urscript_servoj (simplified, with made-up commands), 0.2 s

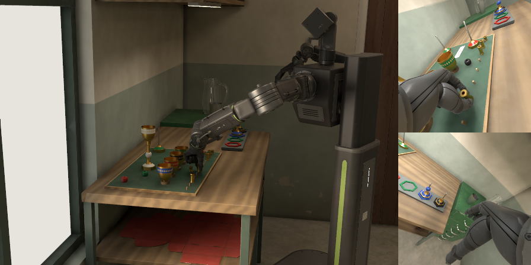R joints 142 88 -124 122 -91 70 -159, 441 -339 1030, 0 0 -100, 97 26 0, 81, tips 13 -10 103, 18 89 104, 3 90 105, -11 90 102, -24 88 86. L joints 79 107 -110 104 127 -35 -48, 329 471 790, -7 -20 -98, -94 34 0, 3, tips 13 -28 104, 14 -50 105, 5 -37 54, -8 -34 49, -18 -34 44. Torso joints 648. Base. Camera -925 1950 1394, 63 -74 -23, -76 -65 1
right: servoj([2.4849, 1.5307, -2.1568, 2.1331, -1.5899, 1.2225, -2.7721])
right: rq_move(0)
right: set_thumb([0.013, -0.010, 0.103])
right: set_index([0.018, 0.089, 0.104])
right: set_middle([0.003, 0.090, 0.105])
right: set_ring([-0.011, 0.090, 0.102])
right: set_little([-0.024, 0.088, 0.086])
left: servoj([1.3850, 1.8696, -1.9242, 1.8182, 2.2210, -0.6090, -0.8387])
left: rq_move(246)
left: set_thumb([0.013, -0.028, 0.104])
left: set_index([0.014, -0.050, 0.105])
left: set_middle([0.005, -0.037, 0.054])
left: set_ring([-0.008, -0.034, 0.049])
left: set_little([-0.018, -0.034, 0.044])
set_torso([0.648])
set_base([0.000, 0.000, 0.0000])

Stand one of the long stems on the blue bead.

right: servoj([2.4853, 1.5321, -2.1565, 2.1339, -1.5900, 1.2233, -2.7725])
left: servoj([1.3599, 1.9104, -1.8118, 1.8803, 2.1510, -0.6679, -0.7271])
left: rq_move(255)
left: set_thumb([0.015, -0.039, 0.101])
left: set_index([0.015, -0.039, 0.101])
left: set_middle([0.005, -0.037, 0.053])
left: set_ring([-0.009, -0.035, 0.048])
left: set_little([-0.018, -0.035, 0.043])
set_base([0.000, 0.000, -0.0003])
